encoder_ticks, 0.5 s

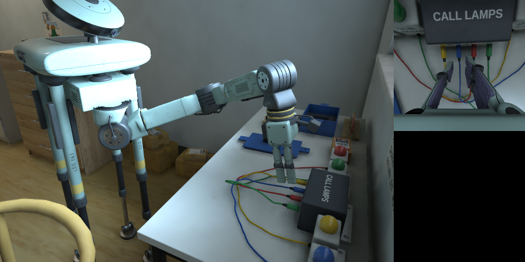R joints -59 106 71 77 86 102 -38, 802 202 82, 22 7 -97, 32 -95 0, 26. Torso joints 430. Base. Camera 1113 -359 466, -70 59 -40, 64 77 -1
1372,3257,2852,2920,3032,3205,1613,26,430,0,0,2048

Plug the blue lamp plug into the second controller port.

1211,3259,2738,3245,3083,3143,1426,26,431,0,0,2048
